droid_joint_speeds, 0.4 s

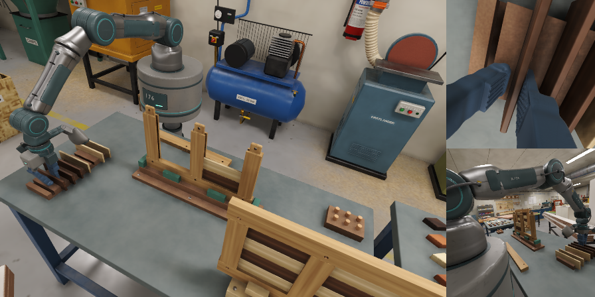R joints 3 72 59 0 48 -91, 737 -43 797, 0 0 -100, -100 4 0, 14. Torso joints 255. Base. Camera 1137 716 1535, -74 -24 -63, -39 92 10

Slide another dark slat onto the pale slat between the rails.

[0.00, -0.01, 0.02, -0.01, -0.03, 0.01, 1.00, 0.000, 0.000, 0.000, 0.000]
